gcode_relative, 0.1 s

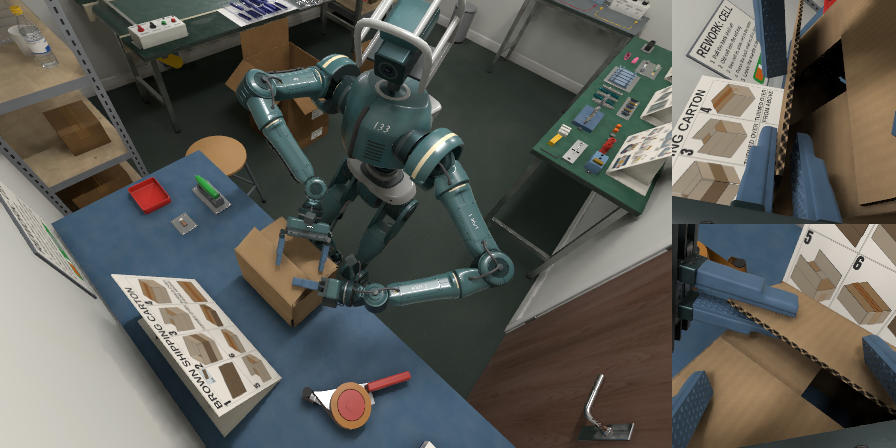R 475 163 218, 61 49 -62, 75 -62 25, 110. L 511 202 212, 54 -81 -22, -43 -4 -90, 12. Base. Camera 740 477 1019, -44 -36 -82, -75 65 11

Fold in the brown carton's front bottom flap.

T1 G91 G1 X0.0 Y0.0 Z0.0 A0.0 B0.0 C0.0 S109.5
T2 G91 G1 X0.0 Y0.0 Z0.0 A0.0 B0.0 C0.0 S18.0
